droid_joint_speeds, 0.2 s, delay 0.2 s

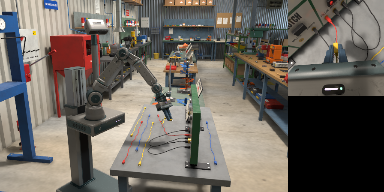R joints -57 33 -40 111 -4 14 43, 607 175 162, 56 -12 -82, -20 -98 1, 12. Torso joints 510. Base. Camera 1415 -1191 773, -58 77 -28, 80 60 0

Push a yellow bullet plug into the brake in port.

[1.34, -0.09, 1.20, -0.32, 0.59, 0.13, -1.76, 1.00, 0.006, 0.000, 0.000, 0.00]
